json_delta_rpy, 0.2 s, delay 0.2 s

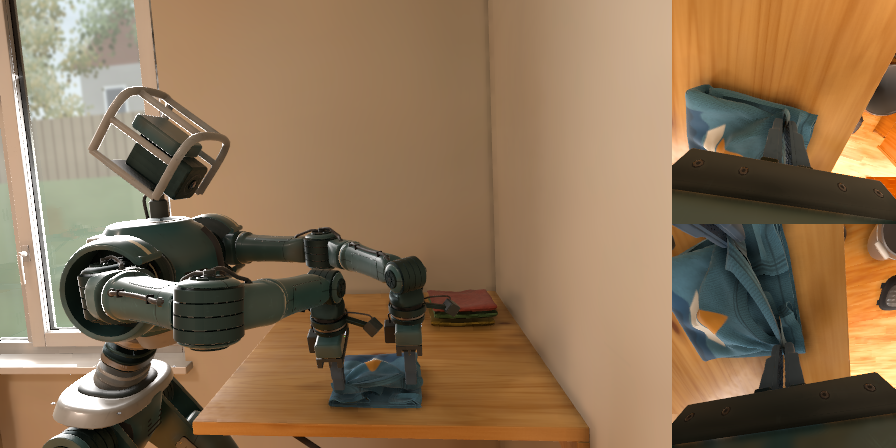R 405 -74 44, 3 27 -96, -1 -96 -27, 5. L 543 -50 46, 0 15 -99, 1 -99 -15, 7. Base. Camera 557 -996 451, -15 98 -11, 99 14 -6

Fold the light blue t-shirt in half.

{"right": {"position": {"x": -0.2, "y": -0.6, "z": -1.4}, "rotation": {"roll": 0.2, "pitch": -0.1, "yaw": 0.0}, "grip": 0.06}, "left": {"position": {"x": 0.2, "y": -0.7, "z": -1.1}, "rotation": {"roll": 0.3, "pitch": 0.0, "yaw": 0.0}, "grip": 0.07}}
